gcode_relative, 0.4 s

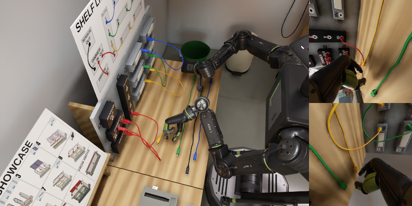R 495 -325 40, -1 -71 -71, 100 -1 -1, 11, tips 15 29 124, 15 65 125, 7 44 74, -10 41 66, -21 39 60. L 496 133 41, 5 71 -71, -100 7 0, 7, tips 15 -31 124, 15 -63 126, 7 -44 74, -10 -40 66, -22 -39 60. Base. Camera 365 675 1066, 20 -56 -80, -96 -28 -5

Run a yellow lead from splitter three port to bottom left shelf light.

T1 G91 G1 X29.8 Y-0.1 Z-1.1 A0.0 B0.0 C0.0 S10.6
T2 G91 G1 X39.2 Y-0.3 Z-0.7 A0.0 B0.0 C0.0 S7.7
